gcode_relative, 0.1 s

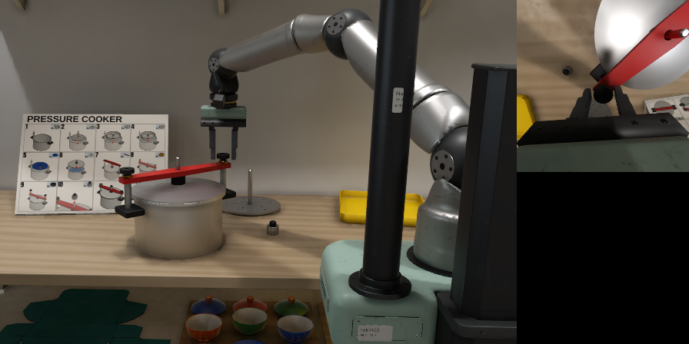R 563 422 209, 0 0 -100, -3 100 0, 40. Base. Camera -830 323 498, 97 1 -23, 1 -100 2

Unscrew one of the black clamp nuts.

G91 G1 X-0.2 Y0.9 Z-0.4 A0.0 B0.1 C-12.5 S40.0
